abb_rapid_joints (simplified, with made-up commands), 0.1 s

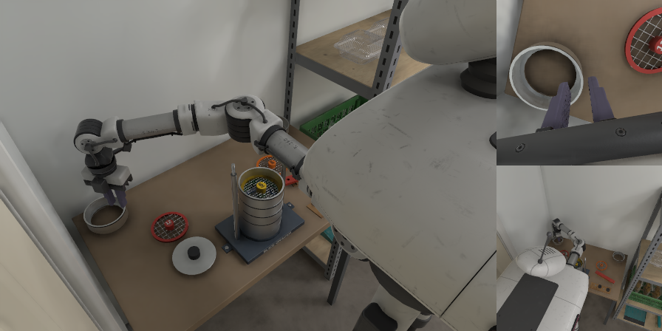R joints 7 94 -96 70 -84 86 -67, 796 294 89, -1 0 -100, -78 -63 1, 24. Torso joints 676. Base. Camera 66 394 809, 58 -44 -68, -62 -79 -2
MoveAbsJ [6.9,93.6,-95.9,69.7,-83.8,86.0,-66.6], v10, fine, tool0;
g_MoveTo 24.2;
Set_torso [676.1];
Set_base [0.0,0.0,0.0];

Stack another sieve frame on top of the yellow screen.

MoveAbsJ [6.9,92.5,-96.6,69.7,-84.6,84.9,-66.5], v150, fine, tool0;
Set_base [-0.3,0.0,0.0];
